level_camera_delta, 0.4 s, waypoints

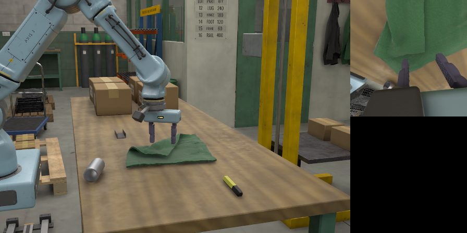R -62 308 1095, 0 100 0, 98 0 -20, 52. Base. Camera 369, 0 21 98, 100 0 0

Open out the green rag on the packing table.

R507537508500506500500 B500500500
